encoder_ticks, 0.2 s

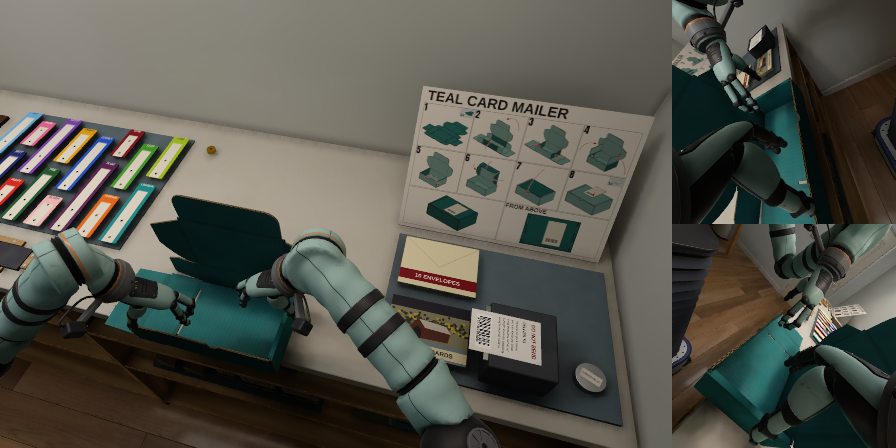R joints 62 48 -44 102 114 -86 -7, 477 -86 946, 3 -2 -100, 3 100 -2, 81, tips 12 -6 104, 17 89 104, 3 89 105. L joints 45 27 -24 122 106 -138 57, 407 86 944, -11 18 -98, -50 84 21, 70, tips 13 3 104, 18 -79 107, 4 -78 105. Torso joints 238. Base. Camera 181 -302 1617, 59 18 -79, 27 -96 -2
2753,2591,1547,3207,3348,1068,1973,81,12,-6,104,17,89,104,3,89,105,2560,2354,1779,3439,3259,480,2694,70,13,3,104,18,-79,107,4,-78,105,238,0,0,2048

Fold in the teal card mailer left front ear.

2746,2532,1532,3205,3250,1117,1996,81,12,-10,103,18,89,104,3,91,105,2413,2359,1975,3497,3349,511,2435,69,13,0,105,18,-83,106,4,-77,105,238,0,0,2048
